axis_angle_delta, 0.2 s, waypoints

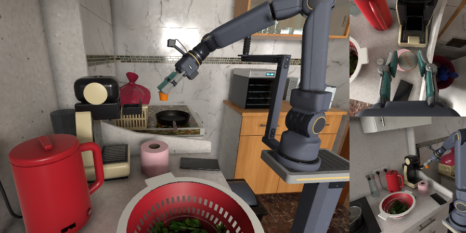R 539 -145 305, 72 17 -68, 23 -97 0, 38. Camera 562 497 412, -9 -95 -31, -100 9 2

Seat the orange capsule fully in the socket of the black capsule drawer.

position: 2.2 -0.6 1.1; rotation: -0.02 -0.11 -0.99 4.5; gripper: 2.8
